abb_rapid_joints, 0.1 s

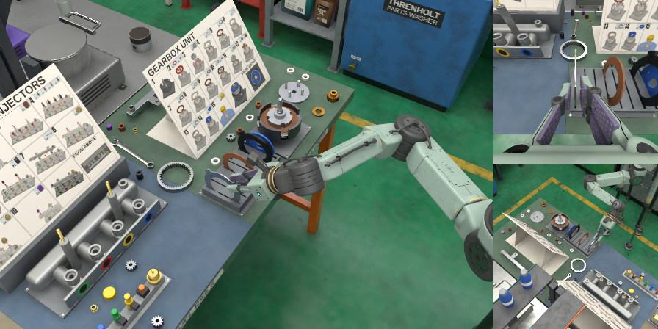R joints 42 88 -74 115 47 -88 -112, 836 104 104, 77 -1 -64, -1 -100 0, 15. Torso joints 608. Base. Camera 378 768 1143, 35 -54 -77, -85 -53 -1
MoveAbsJ [41.9,88.1,-73.9,115.1,47.5,-88.5,-111.8], vmax, fine, tool0;
g_MoveTo 15.1;
Set_torso [607.9];
Set_base [0.0,0.0,0.0];

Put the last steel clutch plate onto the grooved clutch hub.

g_MoveTo 0.1;
Set_base [-0.1,0.0,0.0];
